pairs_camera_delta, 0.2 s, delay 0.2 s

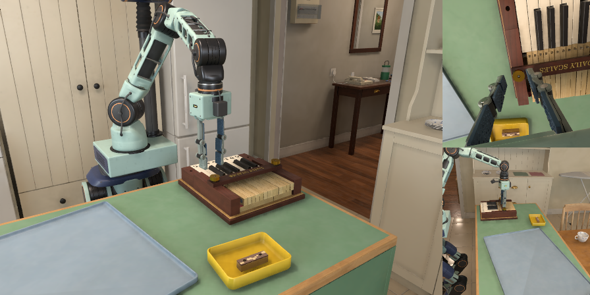R -27 30 925, 1 94 33, 78 -21 59, 42. Base. Camera 472, 0 -95 -32

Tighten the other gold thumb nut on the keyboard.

position x=-79 y=-54 z=+38 rotation rx=+0.2 ry=-25.7 rz=-9.1 grip=+40 | base forward=+0 left=+0 turn_left=+0.0
